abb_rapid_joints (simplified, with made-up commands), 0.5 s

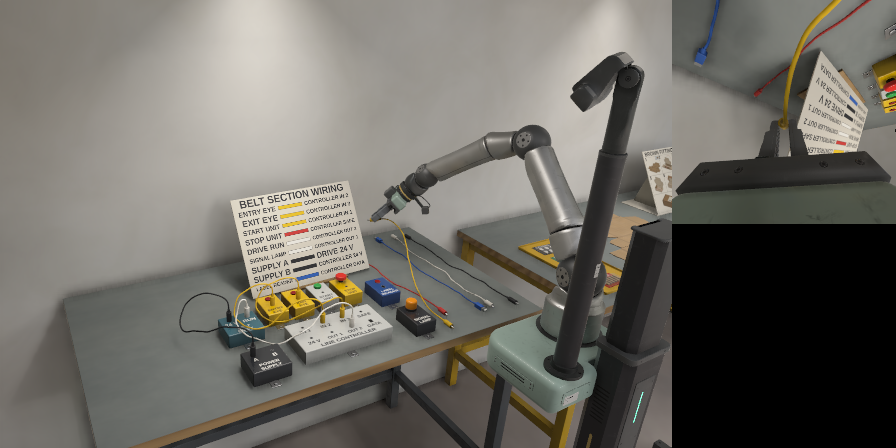R joints 15 41 30 89 30 25 108, 709 171 161, 45 54 -71, -77 64 -1, 13. Torso joints 513. Base. Camera -738 1179 882, 79 -47 -39, -50 -87 3
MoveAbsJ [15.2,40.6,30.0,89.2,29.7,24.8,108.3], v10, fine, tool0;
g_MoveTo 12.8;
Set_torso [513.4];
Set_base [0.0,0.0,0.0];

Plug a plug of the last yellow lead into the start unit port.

MoveAbsJ [-4.7,42.8,19.1,67.3,7.1,61.2,113.2], v200, fine, tool0;
g_MoveTo 6.5;
Set_base [0.0,0.2,0.0];
